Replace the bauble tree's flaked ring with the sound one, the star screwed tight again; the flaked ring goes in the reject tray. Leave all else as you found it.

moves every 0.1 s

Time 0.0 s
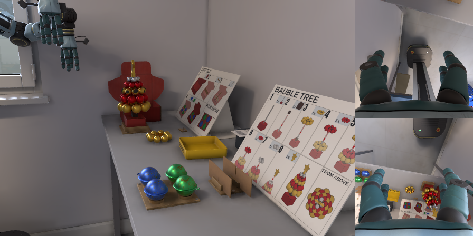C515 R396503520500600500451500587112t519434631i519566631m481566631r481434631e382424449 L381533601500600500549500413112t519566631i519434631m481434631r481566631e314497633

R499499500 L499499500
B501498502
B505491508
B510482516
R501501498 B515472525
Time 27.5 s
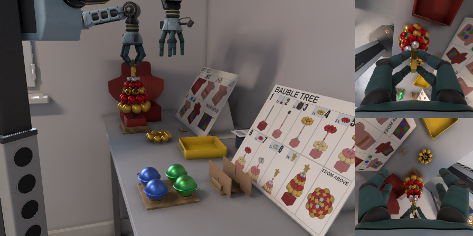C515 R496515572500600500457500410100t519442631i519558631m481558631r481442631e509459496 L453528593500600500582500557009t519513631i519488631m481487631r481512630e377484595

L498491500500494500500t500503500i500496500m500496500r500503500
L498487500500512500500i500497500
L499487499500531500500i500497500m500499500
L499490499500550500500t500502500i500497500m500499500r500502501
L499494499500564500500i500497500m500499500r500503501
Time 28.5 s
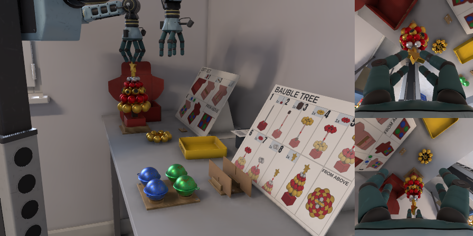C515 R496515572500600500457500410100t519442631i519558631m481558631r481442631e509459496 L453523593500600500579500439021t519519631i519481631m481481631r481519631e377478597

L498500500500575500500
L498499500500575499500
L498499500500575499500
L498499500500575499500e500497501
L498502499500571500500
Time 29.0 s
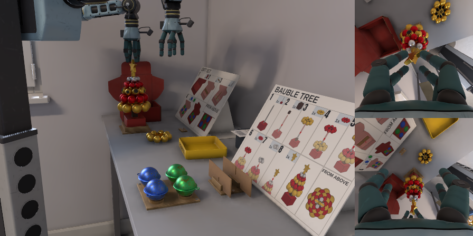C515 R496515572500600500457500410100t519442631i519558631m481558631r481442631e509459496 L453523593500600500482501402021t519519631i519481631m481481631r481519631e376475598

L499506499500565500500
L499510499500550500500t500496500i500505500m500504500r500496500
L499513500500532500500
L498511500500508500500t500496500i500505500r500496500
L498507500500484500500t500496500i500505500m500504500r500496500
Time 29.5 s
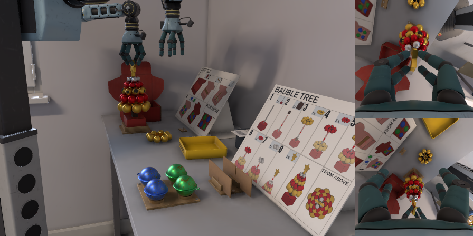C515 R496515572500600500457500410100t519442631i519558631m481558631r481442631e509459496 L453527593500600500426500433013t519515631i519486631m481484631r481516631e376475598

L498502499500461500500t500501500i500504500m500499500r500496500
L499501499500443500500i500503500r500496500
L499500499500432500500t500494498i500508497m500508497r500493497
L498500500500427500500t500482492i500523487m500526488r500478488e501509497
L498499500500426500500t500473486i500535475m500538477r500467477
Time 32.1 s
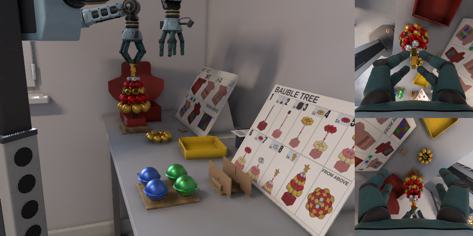C515 R496515572500600500457500410100t519442631i519558631m481558631r481442631e509459496 L453524593500600500588500547016t519517630i519484630m481483630r481515630e377482595

L498496499500569499500
L498498500500574499500t500501500i500498500e500494502
L499499500500575499500t500501500m500499500r500502500
L498499500500575500500m500499500
L498499499500575500500
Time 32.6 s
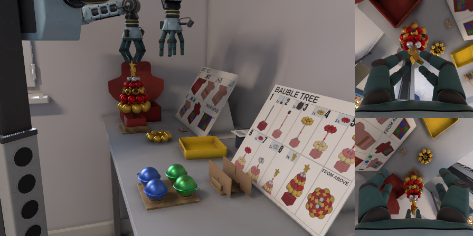C515 R496515572500600500457500410100t519442631i519558631m481558631r481442631e509459496 L453523593500600500585500448021t519519631i519481631m481482631r481519631e377479596

L498499499500575500500
L499499500500575500500
L498499500500575500500
L498499500499575499500
L498500500499574499500e500498501
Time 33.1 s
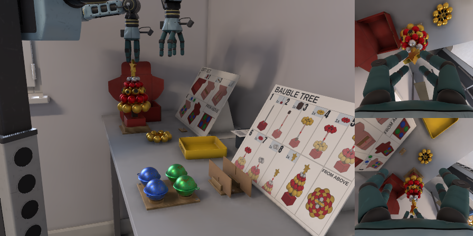C515 R496515572500600500457500410100t519442631i519558631m481558631r481442631e509459496 L453523593500600501493501400021t519519631i519481631m481481631r481519631e376475597

L498504500500568500500
L498509500500559500500t500496500i500505500m500505500r500496500
L499512499500541500500
L499512499t500496500m500505500
L498509499500495500500t500495500i500505500m500505500r500496500
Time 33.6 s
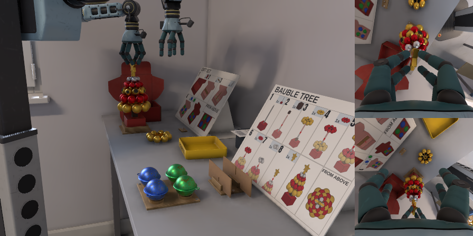C515 R496515572500600500457500410100t519442631i519558631m481558631r481442631e509459496 L453526593500600500426500433013t519515631i519485631m481485631r481516631e376476598

L498506499500472500500t500501500i500505500m500499500
L498502500500450500500m500499500r500496501
L498500500500437500500t500499500i500501500m500501500r500499501
L498499499500429500500t500487495i500513493m500519492r500486493
L498499499500427500500t500477489i500527483m500534481r500472483e502509497
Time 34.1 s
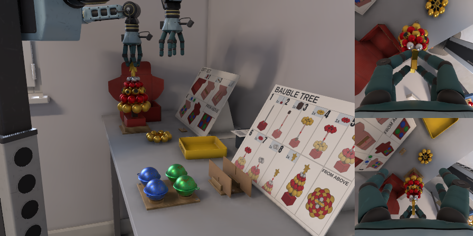C515 R496515572500600500457500410100t519442631i519558631m481558631r481442631e509459496 L453528593500600500483500402008t519514631i519490631m481486631r481511631e376477597

L498499499500426500500t500473485i500535475m500538474r500466476
L498498499501426500500t500476487i500533478m500535477r500469479
L498498499501425500500t500478488i500532479m500534478
L498498499501425500500i500531480m500533479r500470481
L499498499500425500500t500479489m500532479r500471481
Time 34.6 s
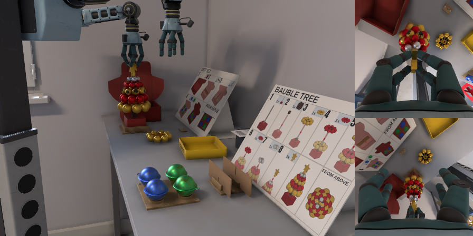C515 R496515572500600500457500410100t519442631i519558631m481558631r481442631e509459496 L453528593500600500579500438005t519512630i519490630m481488631r481510630e376481596

L499498499500426500500i500530480m500532480
L498498500500426500500e503510495
L498498499500427500500t500484493i500523487m500525487r500478488
L498498499500434500500t500494498i500508497m500509497r500492497
L498498499500445500500t500501500i500499500m500499500r500501500
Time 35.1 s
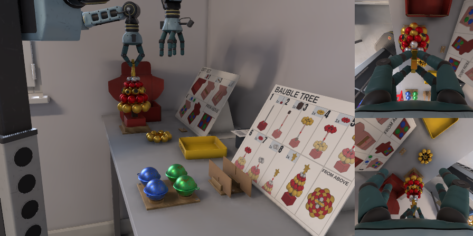C515 R496515572500600500457500410100t519442631i519558631m481558631r481442631e509459496 L453528593500600499592500538006t519512630i519490630m481488631r481511630e377485595

L498496500500465500500t500503500i500497500m500497500r500503500
L498493500500484500500t500504500i500496500m500496500r500504500
L498489500501504500500m500497499
L498487499501520500500
L499489499500541500500i500496500m500498500r500503500
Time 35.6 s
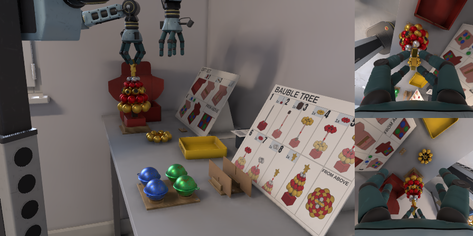C515 R496515572500600500457500410100t519442631i519558631m481558631r481442631e509459496 L453525593500600500582500557015t519517630i519485631m481483631r481515631e377484595

L499492499500558500500t500501500r500503500
L499496500500569500500i500497500r500503500
L498497500500573500500t500501500m500499500e500492502
L498499500500575500500i500499500
L498499499500575500500
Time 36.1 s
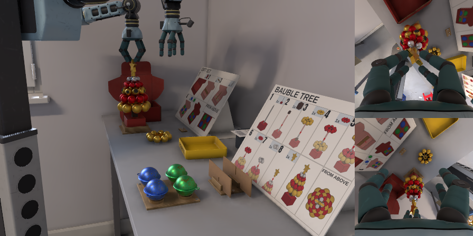C515 R496515572500600500457500410100t519442631i519558631m481558631r481442631e509459496 L453523593499600500595501468020t519518631i519482631m481482631r481518631e377480596

L498499499500575499500t500501500
L498499499500575500500i500499500
L498499500500575499500
L498500500500575500500
L498499500499575500500e499495501
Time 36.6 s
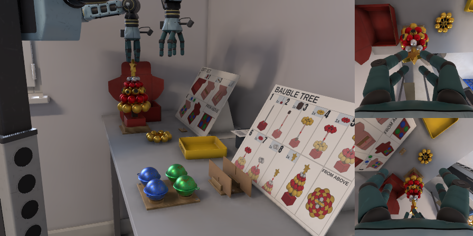C515 R496515572500600500457500410100t519442631i519558631m481558631r481442631e509459496 L453523593500600501515501401022t519519631i519481631m481481631r481518631e376476597

L499500500499574500500
L499504500500568500500
L498508500500559500500t500496500i500504500m500505500r500496500
L498512499500541500500
L498512499500524500500i500504500m500505500
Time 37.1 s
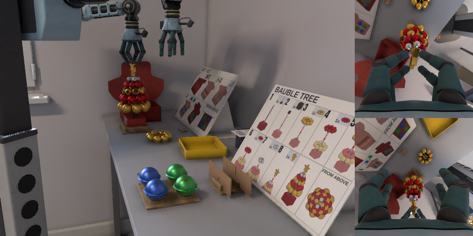C515 R496515572500600500457500410100t519442631i519558631m481558631r481442631e509459496 L453525593500600500430500429017t519516631i519483631m481484631r481516631e376475598

L498509499t500496500i500504500m500505500r500496500
Lt500501500i500504500m500499500
Li500504501m500499500r500496501
Lt500496499i500506498m500509497r500494498
Lt500483493i500522488m500526487r500478488
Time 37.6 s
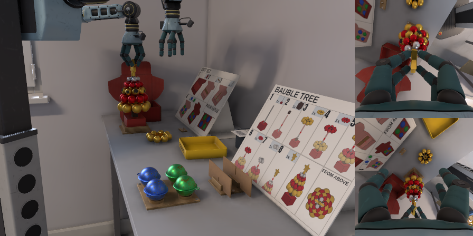C515 R496515572500600500457500410100t519442631i519558631m481558631r481442631e509459496 L453527593500600501424500435011t519515630i519488631m481486631r481512631e376476598

Lt500474487i500535476m500538475r500466476
L498499500500492499500t500475485i500536473m500539472r500464473
L498499500500477499500t500477487i500534475m500537474r500466475
L498499499500459500500t500478488i500533477m500536476r500467477
L498499499500443500500t499479488m500535476e503507497
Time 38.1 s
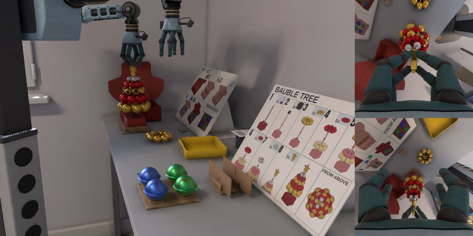C515 R496515572500600500457500410100t519442631i519558631m481558631r481442631e509459496 L453528593500600501439500421005t519511629i519490630m481489630r481510630e376476598

L499499499500433500500r500468477
L498499500500428500500t500479489i500532478r500468478
L498499500500426500500
L498498500500425500500
L498499499500425499500
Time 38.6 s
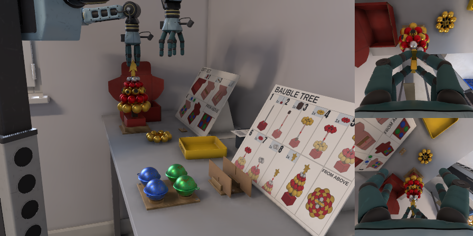C515 R496515572500600500457500410100t519442631i519558631m481558631r481442631e509459496 L453528593499600500536500407005t519511629i519490630m481489630r481510630e377479597

L498499499500426500500e501510496
L498499499500426500500
L498499499500426500500
L498499499501425500500
L498499499501426500500
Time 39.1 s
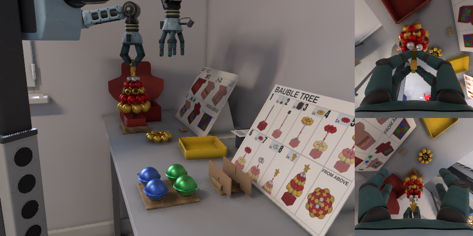C515 R496515572500600500457500410100t519442631i519558631m481558631r481442631e509459496 L453528593500600500599500488005t519511629i519490630m481489630r481510630e377483595

L498499499500430500500t500489495i500517491m500519491r500483491
L498499499500439500500t500500499i500501500m500500501r500501500e503509495
L498497499500455500500t500502500i500498500m500498500r500502500
L498495499500474500500t500503500i500496500m500496500r500503500
L499491500500494500500t500502500m500497499r500503500
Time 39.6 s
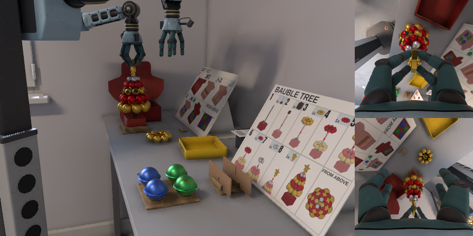C515 R496515572500600500457500410100t519442631i519558631m481558631r481442631e509459496 L453527593500600500578500563011t519515630i519487630m481486631r481513630e377486594

L499487500500511500500e502488503
L499486500500531500500r500501500e501480506
L498490500500550500500t500501500i500497500m500498500r500503500e500482506
L498494500500564500500t500502501i500496501m500497501
L498497500500572500500t500503501r500503501
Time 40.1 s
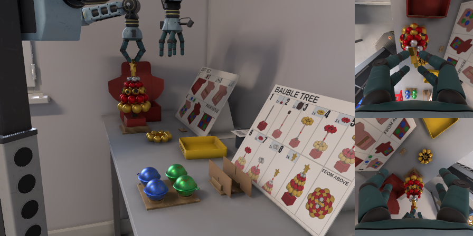C515 R496515572500600500457500410100t519442631i519558631m481558631r481442631e509459496 L453523593500600500598500521017t519517630i519483630m481483631r481517630e377480596

L498498499500574500500
L498499499500575499500m500499500
L498499499500575499500i500499500r500501500
L498500499500575499500
L498499500500575500500
